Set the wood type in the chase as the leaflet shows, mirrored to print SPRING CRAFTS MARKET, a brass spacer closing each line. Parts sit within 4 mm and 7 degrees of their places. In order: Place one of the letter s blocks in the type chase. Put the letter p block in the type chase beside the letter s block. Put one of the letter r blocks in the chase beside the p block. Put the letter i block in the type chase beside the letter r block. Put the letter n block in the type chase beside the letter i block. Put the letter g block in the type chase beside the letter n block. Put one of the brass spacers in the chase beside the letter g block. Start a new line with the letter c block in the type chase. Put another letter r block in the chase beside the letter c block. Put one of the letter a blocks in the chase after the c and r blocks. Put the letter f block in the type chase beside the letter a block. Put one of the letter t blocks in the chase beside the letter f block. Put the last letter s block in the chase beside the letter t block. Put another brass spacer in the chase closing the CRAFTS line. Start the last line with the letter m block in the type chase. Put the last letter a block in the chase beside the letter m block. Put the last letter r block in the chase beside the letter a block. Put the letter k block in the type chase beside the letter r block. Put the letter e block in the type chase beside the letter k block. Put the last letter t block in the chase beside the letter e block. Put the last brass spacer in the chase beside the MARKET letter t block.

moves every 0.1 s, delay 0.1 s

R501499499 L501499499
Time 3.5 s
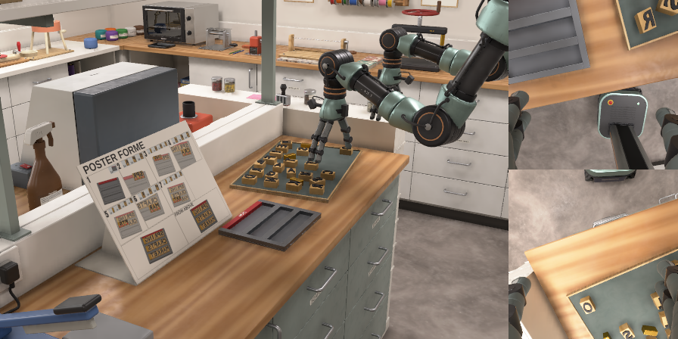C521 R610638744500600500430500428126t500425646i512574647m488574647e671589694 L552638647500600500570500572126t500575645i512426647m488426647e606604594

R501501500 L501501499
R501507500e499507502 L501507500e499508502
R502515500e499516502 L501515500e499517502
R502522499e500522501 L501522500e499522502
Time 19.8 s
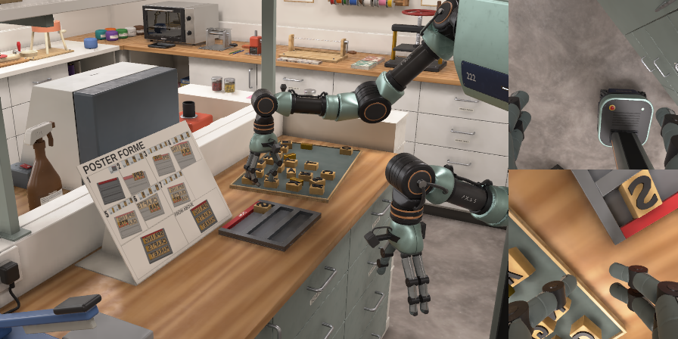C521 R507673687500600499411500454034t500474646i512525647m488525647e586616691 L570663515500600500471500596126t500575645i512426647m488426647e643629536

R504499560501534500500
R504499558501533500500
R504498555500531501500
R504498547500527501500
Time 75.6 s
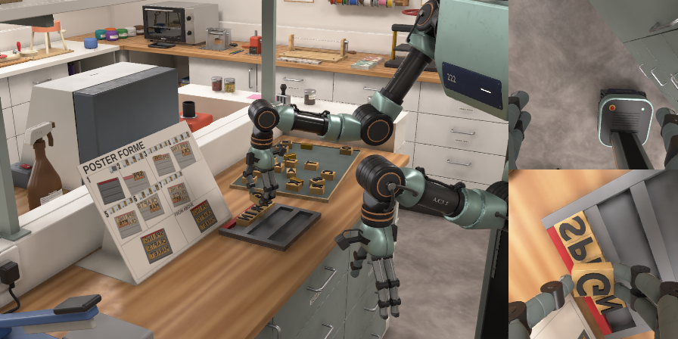C521 R501671646494600507566509425037t500473646i512527647m488527647e581625662 L556663512500600500472500596126t500575645i512426647m488426647e629629533

R478499468501481502500
R483499479500487502500
R489499487500491501500
R495498495
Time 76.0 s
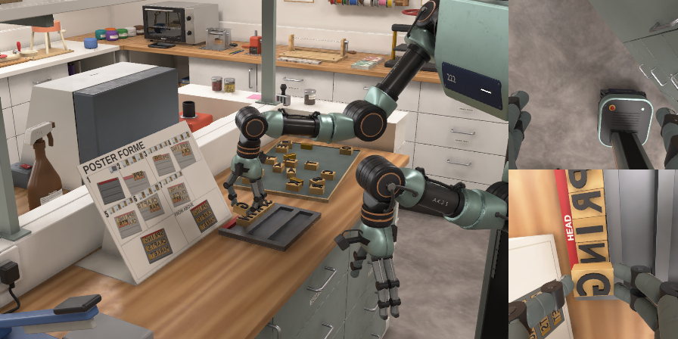C521 R491671631490599506584512448037t500473646i512527647m488527647e573618650 L556663512500600500472500596126t500575645i512426647m488426647e629629533

hold
R501499501499500501500
hold
hold
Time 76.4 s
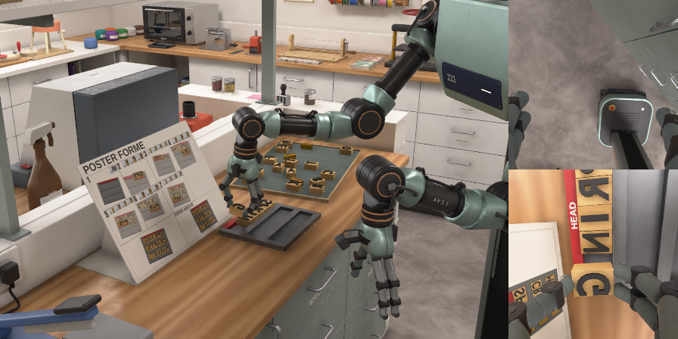C521 R489671629489599506586512451037t500473646i512527647m488527647e572616649 L556663512500600500472500596126t500575645i512426647m488426647e629629533

hold
hold
R501499501
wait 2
R502503501
R502508501
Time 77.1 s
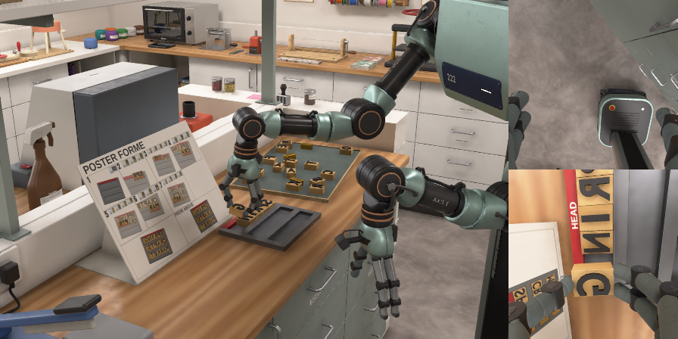C521 R489671629489599505586512451037t500473646i512527647m488527647e572617650 L556663512500600500472500596126t500575645i512426647m488426647e629629533

R502512501
R501514500
R501514500
R502512500
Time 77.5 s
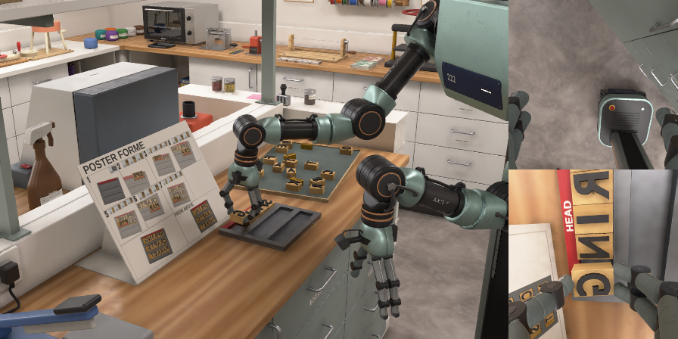C521 R489677629489599505586512451037t500473646i512527647m488527647e572617650 L556663512500600500472500596126t500575645i512426647m488426647e629629533

R503507500
R504503500
R502501501498500497500
R501501502496500493500
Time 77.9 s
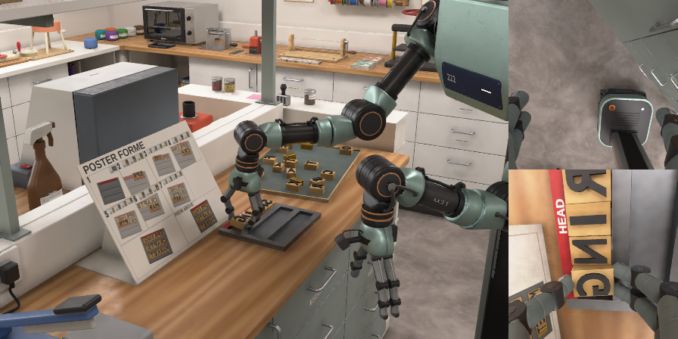C521 R490680629489599505586512451037t500472646i512527647m488527647e573617650 L556663512500600500472500596126t500575645i512426647m488426647e629629533

R500501503496500492500
R500502504496500494500
hold
R501499502499500499500
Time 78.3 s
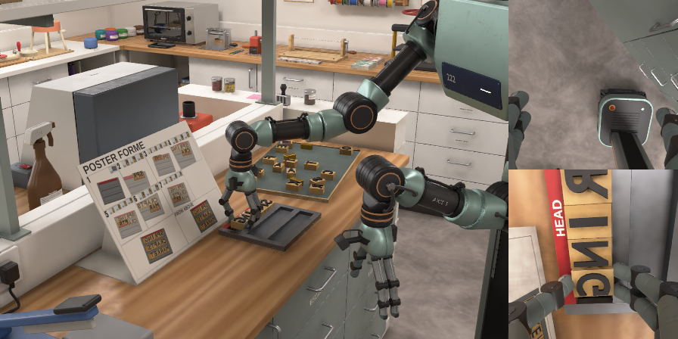C521 R490681630499600499587500451037t500472646i512527647m488527647e567613652 L556663512500600500472500596126t500575645i512426647m488426647e629629533

hold
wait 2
R501498501t500508498i500494498m500494498
Rt500503500i500498500m500498500
R502497501t500499500i500501500m500501500
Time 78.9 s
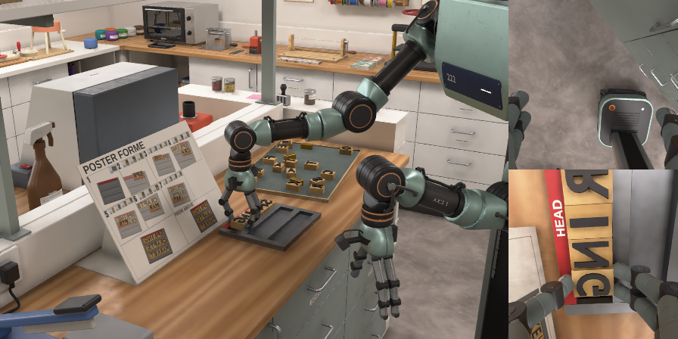C521 R490681630499600499587500451038t500472646i512527647m488527647e567612652 L556663512500600500472500596126t500575645i512426647m488426647e629629533

Rt500498500i500502500m500502500
R501497501t500497500i500503500m500503500
R501494500m500503500
R501488500t500498500i500502500m500502500
